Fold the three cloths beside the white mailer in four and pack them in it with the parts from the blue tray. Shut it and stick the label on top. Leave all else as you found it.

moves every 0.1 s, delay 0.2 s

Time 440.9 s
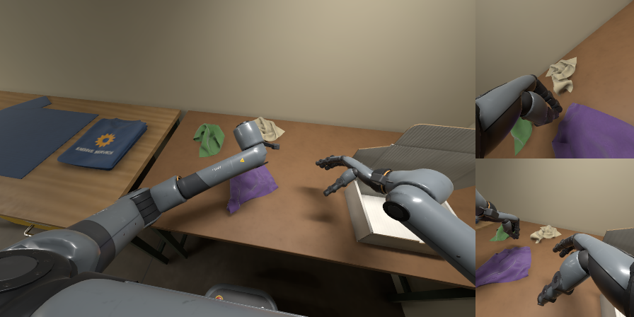C549 R569615331444582511511493599090t516494624i528600625m506600625r483600621e621579215 L514628377501600508486508401000t513459623i524447626m506457575r487460565e436602298 E509549

Lt504536496m500442528r495439541
Lt503525495r496451515
Lm500483499
Lt501505499m500494499r499488498
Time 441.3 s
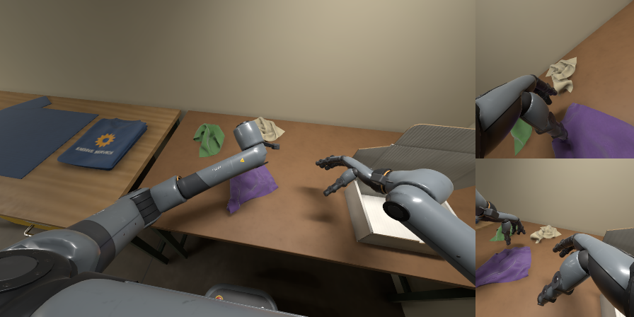C549 R569615331444582511511493599090t516494624i528600625m506600625r483600621e621579215 L514628377501600508486508401087t515505624i529399625m506403626r484412623e436602298 E509549

Lt501498500i500501500m500502499r500499499
L500501501t501491502i499507500m500509500r501507499
L501503502499500500500t501486502i499510500m500512500r501510499
L502505502t501487501i499508499m500512500r501511500
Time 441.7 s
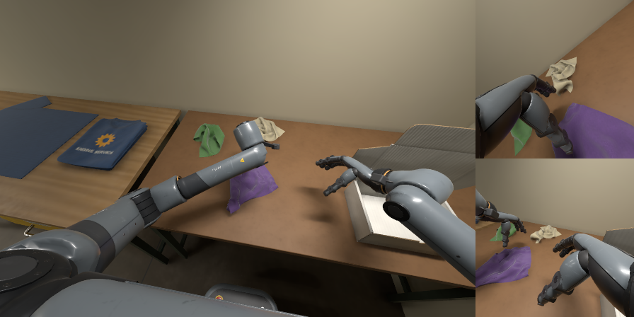C549 R569615331444582511511493599090t516494624i528600625m506600625r483600621e621579215 L514628377501600508486508401096t516512622i528400625m506396624r483399622e437602298 E509549

L503506502499501500500i499509499m500512500r501512500
L502507502t500497499i499511500m500512500r501512500
L502507503499501500500t500496499i499512500m500512500r501512500
L502507503t500490500i499512500m500512500r501512500
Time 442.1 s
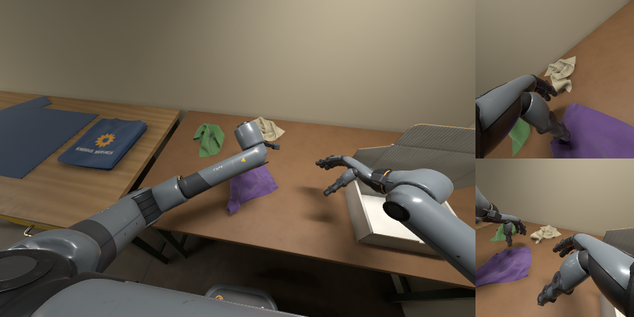C549 R569615331444582511511493599090t516494624i528600625m506600625r483600621e621579215 L515630378501600507486507401068t517497624i527412625m506412625r484414621e438602299 E509549

L502507503t500490500i499512500m500512500r501511500
L503506502499501500500t500490500i500505500m500505500r500505500
L503506502t500490500i500505500m500505500r500503500
L503507503499501500500t500490500r500502500
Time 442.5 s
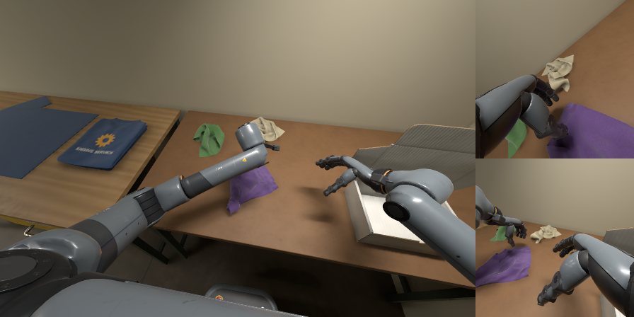C549 R569615331444582511511493599090t516494624i528600625m506600625r483600621e621579215 L516633379501600506485506401044t517488624i526428625m506427625r485429621e439602299 E509549

L502507503t500499500i500503500m500502500
L502506503499500500500t500493498i500505499m500504499
L502506503499500500500t500498500i500501500m500501500
L502507503499501500500t500493499i500502500m500501500
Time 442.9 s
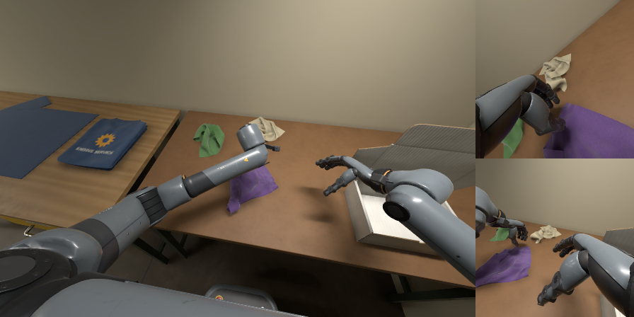C549 R569615331444582511511493599090t516494624i528600625m506600625r483600621e621579215 L517636380501600504484504401033t517480624i526431625m506430625r485431621e441601299 E509549

L502507502499501500500t499500500i500498500m500499500
L503507502t499500500m500499500
L503507503499501500500
L502507503
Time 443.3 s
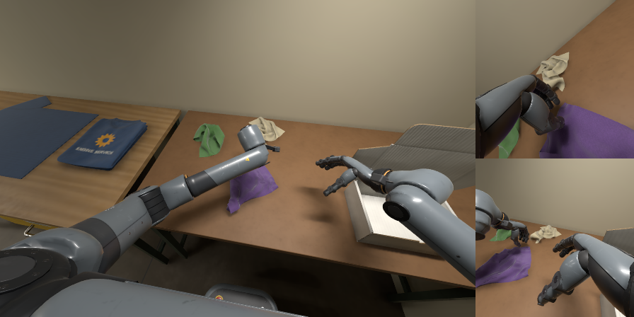C549 R569615331444582511511493599090t516494624i528600625m506600625r483600621e621579215 L518639381501600502483502402027t517475623i525432624m506432624r485431621e442601300 E509549

L502506503
L502506503499500501500
L502506503
L502506502499501500500
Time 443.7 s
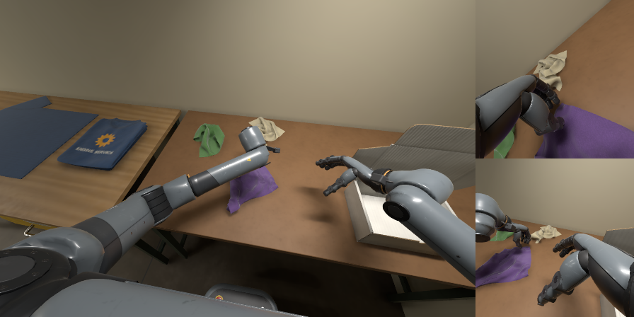C549 R569615331444582511511493599090t516494624i528600625m506600625r483600621e621579215 L519642383500600501482501402028t516476623i526431624m506431624r485431621e444601300 E509549

L502504501
L501502500
hold
hold
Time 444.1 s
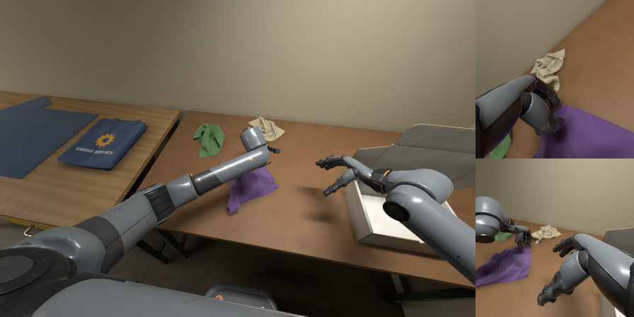C549 R569615331444582511511493599090t516494624i528600625m506600625r483600621e621579215 L520644383500600500481500402028t516476623i526431624m506431624r485431621e446600301 E509549

hold
L499507500
L499513500
L500511500
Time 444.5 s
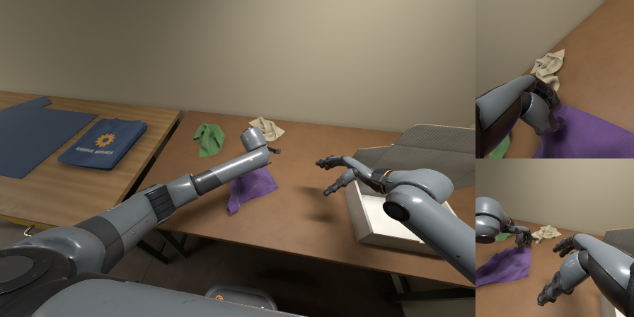C549 R569615331444582511511493599090t516494624i528600625m506600625r483600621e621579215 L520646383500600500481500402028t516476623i526431624m506431624r485431621e446601300 E509549

L500504500
hold
hold
hold
hold
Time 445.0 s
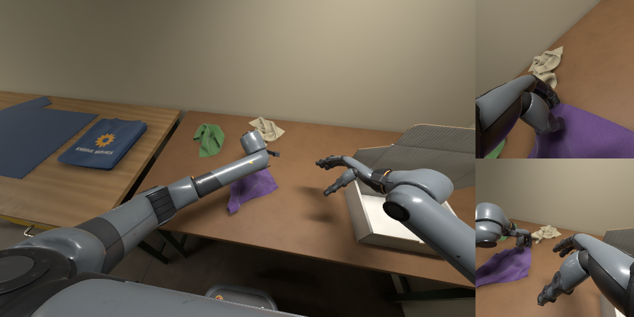C549 R569615331444582511511493599090t516494624i528600625m506600625r483600621e621579215 L520648383500600500481500402028t516476623i526431624m506431624r485431621e446601300 E509549

L500501500
L500502500
L500504500
L500504500
L500504500
L500504500
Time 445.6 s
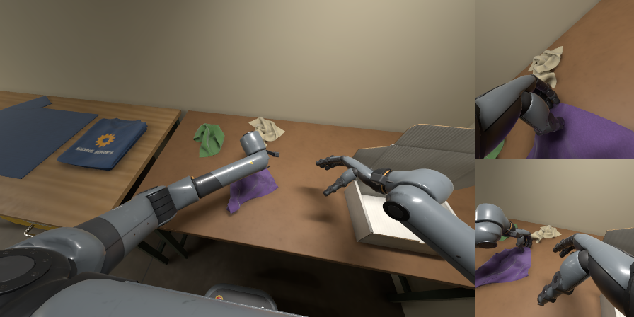C549 R569615331444582511511493599090t516494624i528600625m506600625r483600621e621579215 L520650383500600500481500402028t516476623i526431624m506431624r485431621e446601300 E509549

L500504500
L499505500t501499500
L500500500
Li500499501
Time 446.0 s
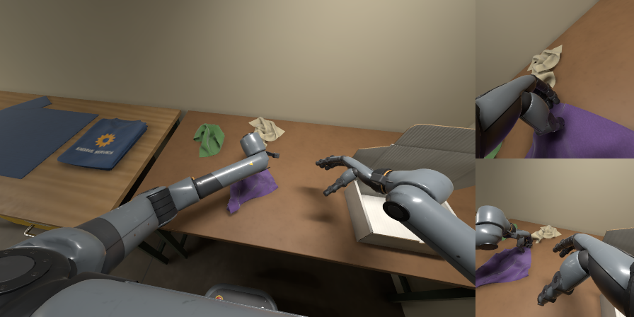C549 R569615331444582511511493599090t516494624i528600625m506600625r483600621e621579215 L520650384500600500481500402028t516476623i525432624m506431624r485431621e447602300 E509549

hold
hold
hold
Li500499500
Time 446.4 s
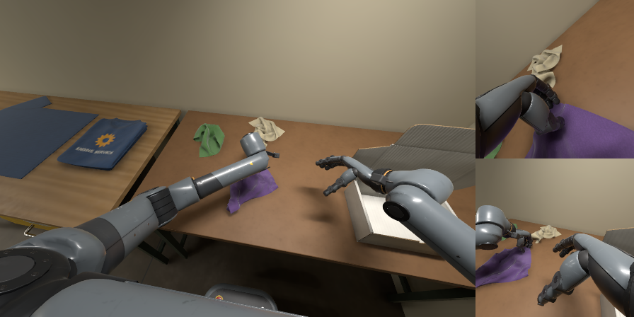C549 R569615331444582511511493599090t516494624i528600625m506600625r483600621e621579215 L520650383500600500481500402027t517475623i525432625m506431624r485431621e447602299 E509549

Lt500497500i500505500m500503500r500504500
L499502500t500495500i499506500m500504500r500505500
Li499506499m500505500r500505500
L499503499t500496500i499507499m500505500r500505500
